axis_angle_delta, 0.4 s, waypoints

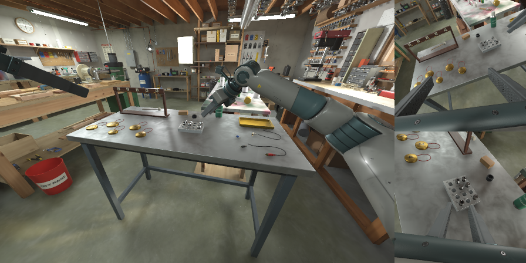R 760 10 138, 49 49 -72, 76 -64 7, 38. L 474 389 306, 83 -13 -55, -27 -95 -18, 128. Camera 145 9 360, 88 7 -47, 8 -100 0

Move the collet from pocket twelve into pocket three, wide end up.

right position: 4.8 3.4 -6.0; rotation: 0.52 0.66 -0.54 5.0
left position: 0.0 0.0 0.0; rotation: 0.40 -0.73 -0.56 0.1
